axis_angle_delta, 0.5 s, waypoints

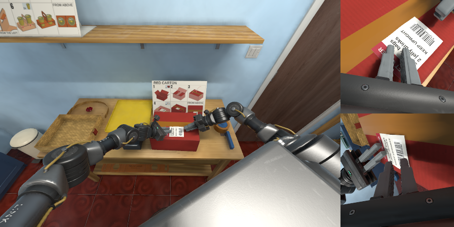R 476 -340 183, 40 70 -59, -29 -51 -81, 12. L 531 -242 160, 9 -81 -58, -99 -11 0, 12. Base. Head -28 48. Camera 119 -36 824, 59 -31 -74, -47 -88 0

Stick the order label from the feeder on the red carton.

right position: -4.1 -8.4 3.7; rotation: -0.63 -0.77 0.09 5.5; gripper: 3.6
left position: -2.7 -4.4 -0.5; rotation: 0.05 0.09 0.99 2.9; gripper: 1.5
base: 0.0 0.0 0.0
